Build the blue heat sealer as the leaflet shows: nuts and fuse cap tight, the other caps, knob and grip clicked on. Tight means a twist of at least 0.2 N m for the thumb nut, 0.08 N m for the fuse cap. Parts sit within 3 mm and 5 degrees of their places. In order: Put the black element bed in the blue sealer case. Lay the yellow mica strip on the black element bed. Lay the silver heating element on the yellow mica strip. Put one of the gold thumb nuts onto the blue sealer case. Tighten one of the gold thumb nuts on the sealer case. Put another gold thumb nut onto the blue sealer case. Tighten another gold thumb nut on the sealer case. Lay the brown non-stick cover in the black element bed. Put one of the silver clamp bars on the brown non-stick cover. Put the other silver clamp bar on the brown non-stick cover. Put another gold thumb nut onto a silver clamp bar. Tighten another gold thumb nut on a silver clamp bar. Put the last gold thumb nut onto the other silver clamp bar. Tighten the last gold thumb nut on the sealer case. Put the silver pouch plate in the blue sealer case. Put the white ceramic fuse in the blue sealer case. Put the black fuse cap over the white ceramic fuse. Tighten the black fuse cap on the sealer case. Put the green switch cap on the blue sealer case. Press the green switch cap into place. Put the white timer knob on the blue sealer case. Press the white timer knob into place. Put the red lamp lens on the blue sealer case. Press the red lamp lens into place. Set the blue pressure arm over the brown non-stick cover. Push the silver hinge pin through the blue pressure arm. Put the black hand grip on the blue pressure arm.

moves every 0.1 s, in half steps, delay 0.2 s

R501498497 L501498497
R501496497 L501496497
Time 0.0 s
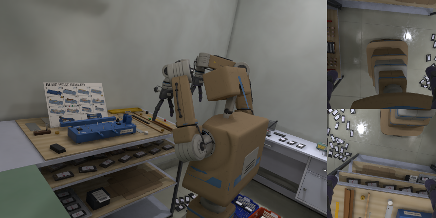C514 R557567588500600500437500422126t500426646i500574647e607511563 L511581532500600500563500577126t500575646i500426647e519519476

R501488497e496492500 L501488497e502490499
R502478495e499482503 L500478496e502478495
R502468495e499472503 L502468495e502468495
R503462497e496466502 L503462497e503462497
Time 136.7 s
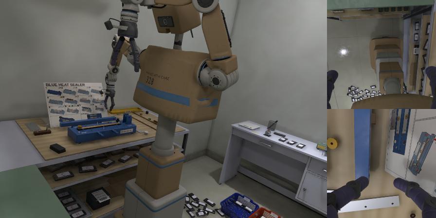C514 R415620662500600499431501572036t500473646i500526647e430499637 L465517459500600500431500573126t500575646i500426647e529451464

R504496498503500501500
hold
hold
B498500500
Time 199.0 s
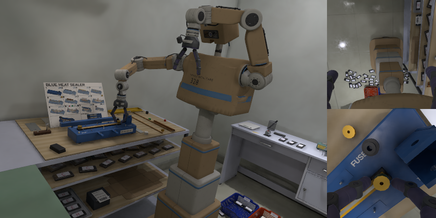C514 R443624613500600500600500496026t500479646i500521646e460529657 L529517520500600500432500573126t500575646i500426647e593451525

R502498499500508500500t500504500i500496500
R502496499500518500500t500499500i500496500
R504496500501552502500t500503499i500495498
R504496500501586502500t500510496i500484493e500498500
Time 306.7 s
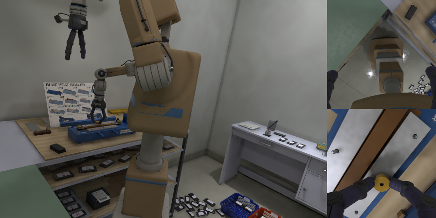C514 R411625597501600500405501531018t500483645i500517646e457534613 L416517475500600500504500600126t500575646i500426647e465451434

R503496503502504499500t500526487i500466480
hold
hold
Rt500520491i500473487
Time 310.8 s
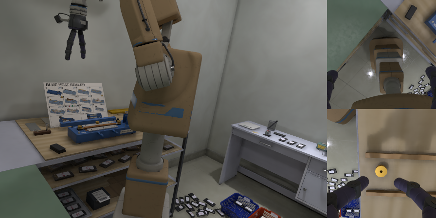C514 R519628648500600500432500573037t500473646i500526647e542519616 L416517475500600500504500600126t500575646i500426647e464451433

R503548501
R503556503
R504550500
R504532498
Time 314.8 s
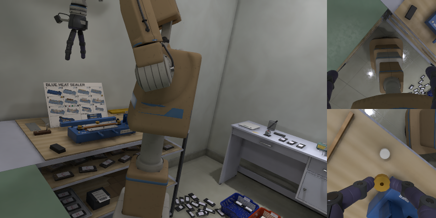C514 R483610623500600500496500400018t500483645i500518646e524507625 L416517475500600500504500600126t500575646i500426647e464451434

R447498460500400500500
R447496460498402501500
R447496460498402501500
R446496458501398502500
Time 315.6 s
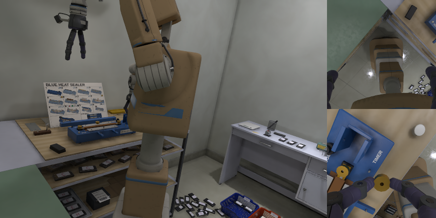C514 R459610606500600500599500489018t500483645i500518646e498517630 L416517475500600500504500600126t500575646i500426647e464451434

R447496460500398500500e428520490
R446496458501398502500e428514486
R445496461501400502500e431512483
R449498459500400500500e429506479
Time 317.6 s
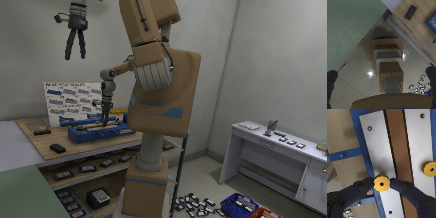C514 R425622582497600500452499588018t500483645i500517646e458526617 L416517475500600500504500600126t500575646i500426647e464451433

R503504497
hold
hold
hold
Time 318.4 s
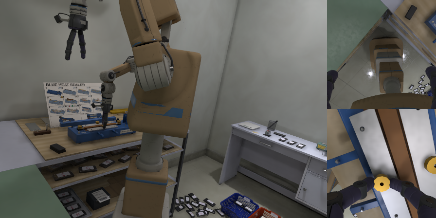C514 R425624582499600500484500599018t500483645i500517646e458528616 L416517475500600500504500600126t500575646i500426647e464451433

R499498498502616499500
R501498497500616500500
R501498497500616500500
R502496499500616500500e500502500
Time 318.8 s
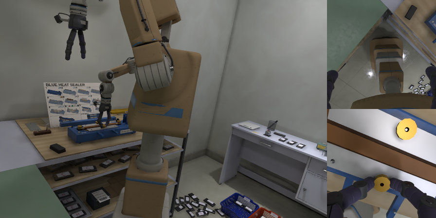C514 R425624582500600500563500578018t500483645i500518646e458530615 L416517475500600500504500600126t500575646i500426647e464451433

R502498499501612502500
R502498499501616502500
R504496498500614500500
R504498498500612500500
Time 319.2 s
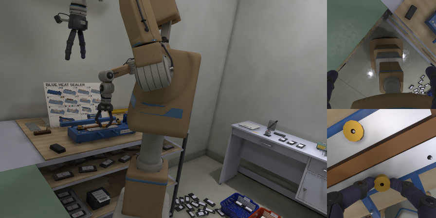C514 R425624582500600500600500504018t500483645i500518646e459531616 L416517475500600500504500600126t500575646i500426647e464451434

R503498497500616500500
R503498497500616500500
R503498497500616500500e491494495
R503498497500614500500
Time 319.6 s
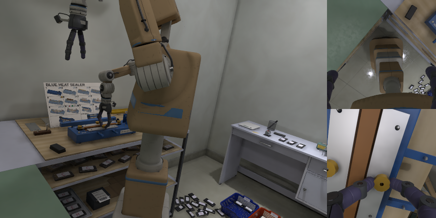C514 R425624582500600500570500428018t500483645i500517646e460533616 L416517475500600500504500600126t500575646i500426647e464451434

R503498497500614500500
R503498497499618498500
R502498495500616500500e495496498
R502496495500616500500
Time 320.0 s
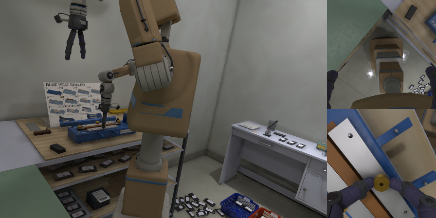C514 R425624582500600500493500400018t500483646i500517646e459533616 L416517475500600500504500600126t500575646i500426647e464451433

R502496495500614500500
R502498495498614501500
R502498495498616501500e497496499
R502498495500614500500
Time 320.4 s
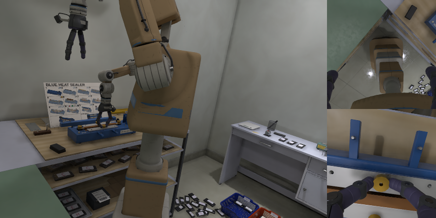C514 R425624582500600500420500439018t500482646i500517645e459534616 L416517475500600500504500600126t500575646i500426647e464451433

R502496495500614500500
R502498495501616502500e499504498
R500498496501614502500
R500496496500608500500
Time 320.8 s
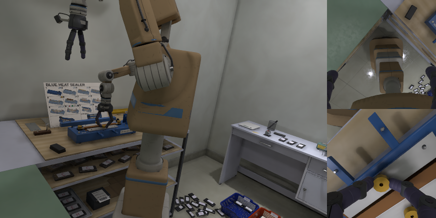C514 R425624582500600500402500519018t500482646i500517645e459533615 L416517475500600500504500600126t500575646i500426647e464451433

R500498496498568501500
R500498496
hold
hold
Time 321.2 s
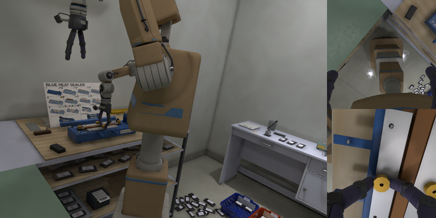C514 R425624582500600500424500565018t500483645i500517646e460534615 L416517475500600500504500600126t500575646i500426647e464451433

R500496496500496500500t500506498i500491497
R500494496500486500500t500501500i500499500
R500492496500448500500t500498500i500502500
R500492496501408502500t500496500i500504500e494486501
R501494497501390502500e494482501
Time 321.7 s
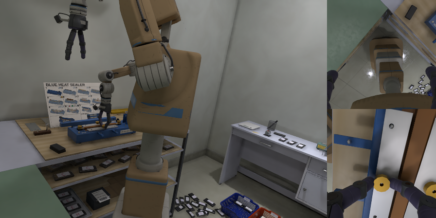C514 R425624582501600500419501558020t500482646i500518646e459534615 L416517475500600500504500600126t500575646i500426647e464451433

R502496499500386500500
R502496499499382498500t500499500
R504498500500382500500
R504498498500384500500t500499500
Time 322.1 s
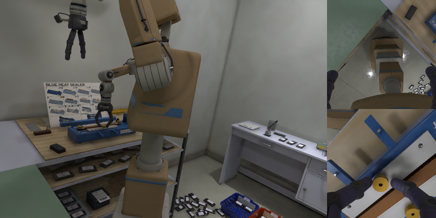C514 R425624582500600500402500482027t500478646i500522646e458531615 L416517475500600500504500600126t500575646i500426647e464451433

R503496497500384500500t500498500i500501500e493488499
R501496497500384500500
R504496498500382500500
R504496498500384500500
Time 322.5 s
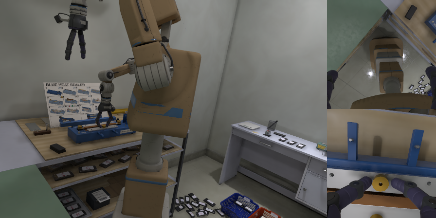C514 R425624582500600500449500414029t500477646i500522646e458529615 L416517475500600500504500600126t500575646i500426647e464451434

R502496499500386500500
R502498499500384500500
R502498499500384500500i500501500e492488497
R502496499501384502500
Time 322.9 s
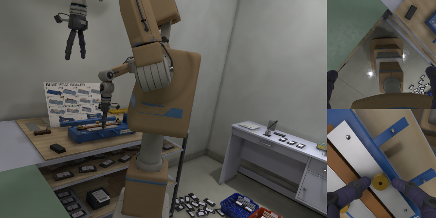C514 R425624582500600500531500405030t500476646i500523646e457528615 L416517475500600500504500600126t500575646i500426647e464451434

R502496499501384502500
R504496498500382500500
R503496497500384500500
R501496497500384500500
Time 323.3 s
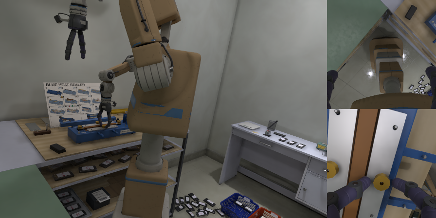C514 R425624582500600500592500461031t500476646i500523646e457526615 L416517475500600500504500600126t500575646i500426647e465451434

R501496497500384500500
R501496497500386500500
R502498499500384500500
R501498497500386500500
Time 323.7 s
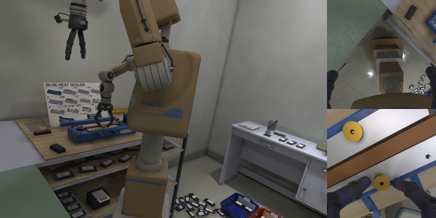C514 R425624582500600500590500544031t500476646i500524646e456525615 L416517475500600500504500600126t500575646i500426647e465451434

R501496497500384500500e491486495
R503496497500384500500
R501496497498392501500
R504498498500430500500
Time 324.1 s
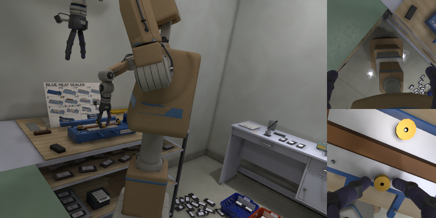C514 R425624582501600500527500596031t500476646i500524646e454523614 L416517475500600500504500600126t500575646i500426647e464451434

R502496499501476502500
hold
hold
R504498498t500504500i500496500
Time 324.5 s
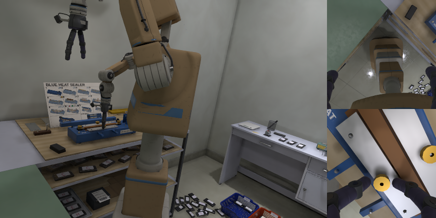C514 R425624582500600500485500599031t500476646i500524646e454522614 L416517475500600500504500600126t500575646i500426647e464451434

R504500498500502500500
R505500498500504500500t500504500
R504500498500506500500t500504500i500496500
R504498498500508500500t500504500i500496500
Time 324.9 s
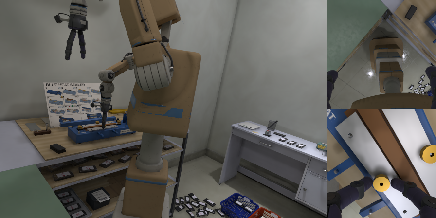C514 R425624582500600500487500599024t500480646i500520646e455522614 L416517475500600500504500600126t500575646i500426647e464451434

R504498498500518500500t500502500
R504498498500554500500t500503499i500496499
R502498499500592500500t500510496i500485494
R502496499500610500500t500517493i500475489e499506498
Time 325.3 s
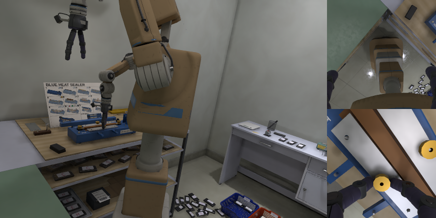C514 R425624582500600500506500600021t500481646i500519647e455523615 L416517475500600500504500600126t500575646i500426647e464451434

R502496499502614499500t500519491i500473487
R504496498502616499500t500520491
R504496498501614502500
R504496500501612502500
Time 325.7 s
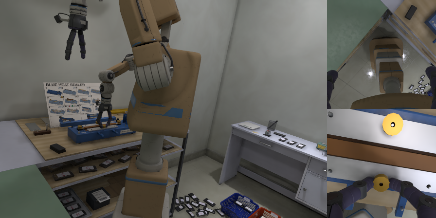C514 R425625582501600500578500563017t500483645i500516646e456525615 L416517475500600500504500600126t500575646i500426647e464451434

R504496500500612500500
R504496500500614500500e499506498
R504496500502614499500
R504496498502612499500
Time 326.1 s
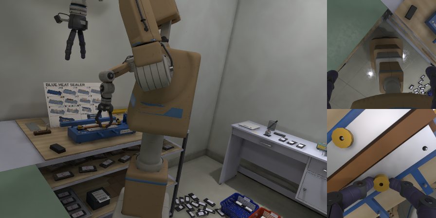C514 R425625582500600500599500484017t500483646i500516646e457527616 L416517475500600500504500600126t500575646i500426647e464451434

R505496498500612500500
R506496499500612500500
R506496499499612498500
R505496498499614498500e499504498
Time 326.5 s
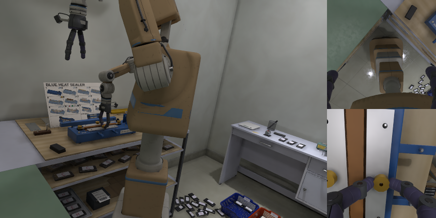C514 R425625582500600500555500416017t500483645i500516646e458529616 L416517475500600500504500600126t500575646i500426647e465451434

R505496498500614500500
R505496498500614500500
R505496498500614500500
R505496498500614500500
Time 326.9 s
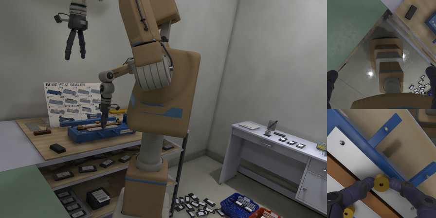C514 R425625582500600500475500403017t500483645i500517646e459530616 L416517475500600500504500600126t500575646i500426647e464451433

R505496496500614500500e497504497
R505496496499614498500
R503496497499614498500
R503496497500612500500
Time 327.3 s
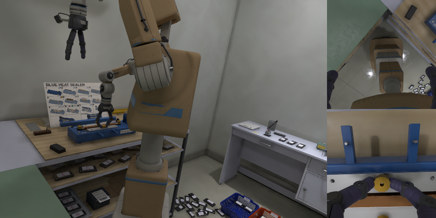C514 R425625583500600500411500454017t500483645i500517646e459532616 L416517475500600500504500600126t500575646i500426647e465451433

R503496497500612500500
R503496497500614500500
R503496497500608500500
R503496497501566502500e497496499
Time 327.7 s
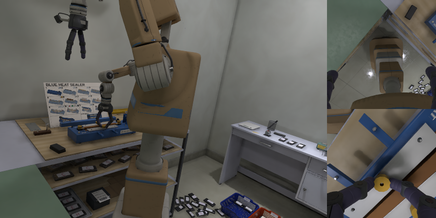C514 R425625583500600500407500536017t500483645i500517646e460534616 L416517475500600500504500600126t500575646i500426647e465451434

hold
R501496497500504500500
hold
hold
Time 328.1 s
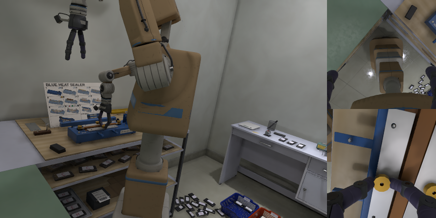C514 R425625582500600500421500561017t500483645i500517646e460534616 L416517475500600500504500600126t500575646i500426647e464451433

R503494497500496500500t500514494i500479491
R503492497500486500500t500505499i500493498
R503492497500448500500t500499500i500501500
R503492497500408500500t500497500i500503500
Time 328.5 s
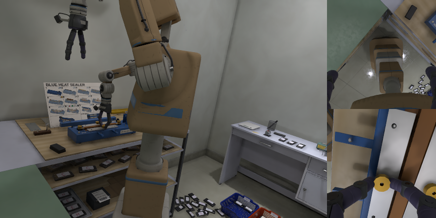C514 R425625582500600500419500558018t500483646i500518646e460533616 L416517475500600500504500600126t500575646i500426647e464451434

R503492497500388500500t500496499i500504499
R504496498500384500500
R502498499500384500500t500498500
R502498499500382500500t500498500i500501500
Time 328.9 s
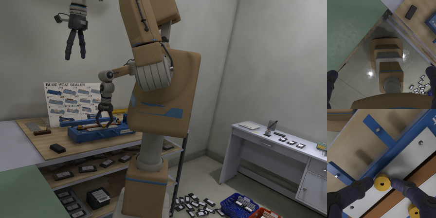C514 R426624582500600500401500488026t500479645i500522646e459532616 L416517475500600500504500600126t500575646i500426647e464451433

R503496497500386500500t500498501i500501501
R503496497500386500500e493488499
R502496499500386500500
R502496499500382500500t500499500
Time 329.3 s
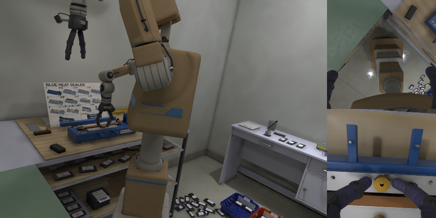C514 R426624582500600500444500417030t500477646i500523646e459531616 L416517475500600500504500600126t500575646i500426647e464451434

R504496498500386500500
R504496498500384500500
R502498499500384500500e492488497
R502498499500384500500
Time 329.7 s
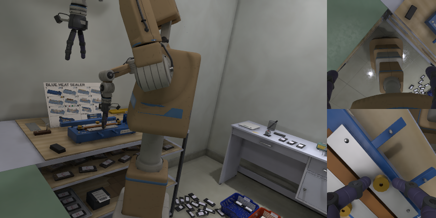C514 R426624582500600500526500403031t500476646i500523646e458529616 L416517475500600500504500600126t500575646i500426647e465451434

R501496497501386502500
R501496497501384502500
R502496499500384500500
R502496499500384500500
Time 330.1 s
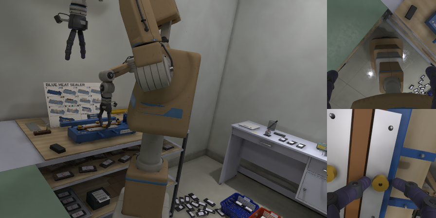C514 R425624582500600500590500456031t500476646i500523646e457527616 L416517475500600500504500600126t500575646i500426647e464451434

R502496499500386500500e491490495
R501496497500386500500
R503496497500384500500
R503498497500386500500
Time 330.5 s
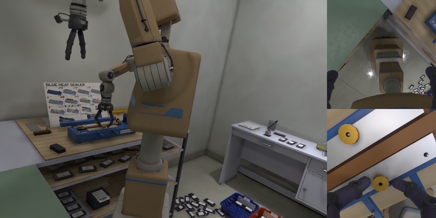C514 R425624583500600500592500539031t500476646i500523646e456525615 L416517475500600500504500600126t500575646i500426647e464451434

R501498497500386500500e491488495
R499496498500384500500
R502496499500382500500
R504496498498394501500
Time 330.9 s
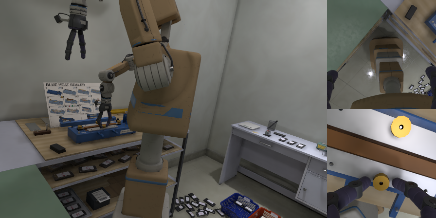C514 R425624583501600500531499595031t500476646i500523646e455523614 L416517475500600500504500600126t500575646i500426647e464451433

R504496498500434500500
R501496497500474500500
hold
hold
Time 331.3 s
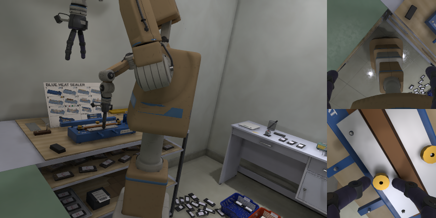C514 R425624583500600500480500598031t500476646i500523646e455522614 L416517475500600500504500600126t500575646i500426647e464451433

R504498498t500505500i500495500
R504500498500504500500
hold
R501500497501506502500t500505500i500495500
R501500497501508502500t500499500i500495500
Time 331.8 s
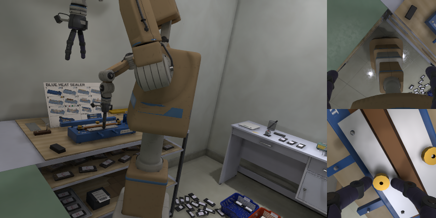C514 R425624583501600500481500598023t500480646i500520646e455523614 L416517475500600500504500600126t500575646i500426647e464451433

R501498497500518500500t500503499i500496499
R502498499500556500500t500510496i500485494
R504498498500594500500t500518493i500476489e500502500
R504496498500612500500t500520492i500473487
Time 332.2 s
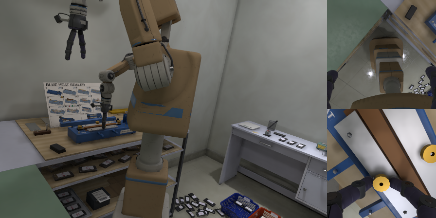C514 R425625583500600500493500600021t500480646i500518647e455524614 L416517475500600500504500600126t500575646i500426647e464451434

R504496498500614500500
R504496498500614500500i500473487
R504496498502616499500
R504496498502616499500
